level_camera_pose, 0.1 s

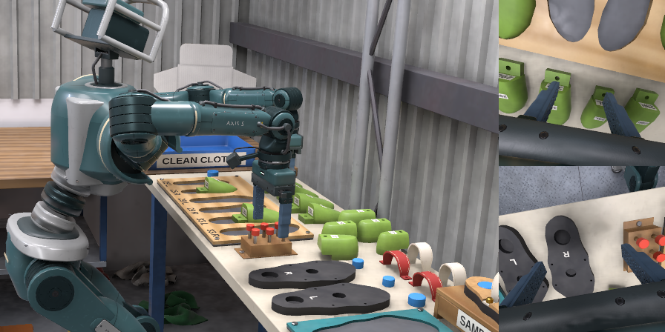R 71 517 1589, 0 100 1, -41 0 91, 110. L 120 550 2088, 1 100 0, -34 0 94, 65. Base. Camera 633, 1 24 97, 100 -5 0
R518629647500600501459500591110 L530637772501600500466500594065 B500500500

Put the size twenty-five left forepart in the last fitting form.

L535638783
